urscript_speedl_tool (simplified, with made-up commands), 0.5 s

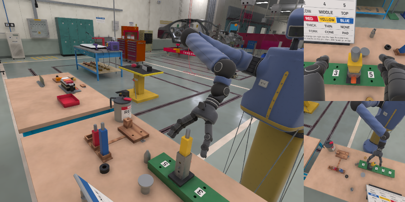R 165 417 584, -55 69 -47, -65 1 76, 141, tips 0 -84 180, 15 79 182, -15 80 181. Base. Camera 657, 2 39 92, 100 -5 0

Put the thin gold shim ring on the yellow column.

speedl(in_tool([0.000, -0.001, -0.023, 0.00, 0.00, 0.00]), a=5)
rq_move(27)
set_thumb([0.000, 0.018, -0.002])
set_index([0.000, -0.013, -0.005])
set_middle([0.000, -0.015, -0.004])
set_base([0.000, 0.000, 0.000])
